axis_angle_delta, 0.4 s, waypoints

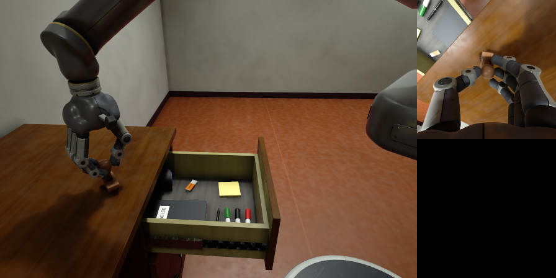R 606 454 276, 0 0 -100, 2 100 0, 26, tips 0 -23 175, 30 18 176, 0 27 179, -30 18 176. Camera 56 619 626, 64 -59 -49, -69 -73 -2

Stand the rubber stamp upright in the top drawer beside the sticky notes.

position: -0.4 -6.3 3.4; rotation: -0.01 0.01 -1.00 10.1; gripper: 1.2; thumb: 0.0 0.7 -0.3; index: 0.0 0.0 0.0; middle: 0.0 -1.0 -0.2; ring: 0.0 0.0 0.0
